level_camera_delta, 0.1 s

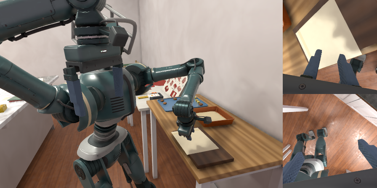R -96 131 346, 0 100 0, -53 0 -85, 110. L 211 455 676, 30 85 44, -48 53 -70, 34. Base. Camera 563, -2 33 94, 100 5 0

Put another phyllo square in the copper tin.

R500500500500500500500 L471502458500498500500 B500500500
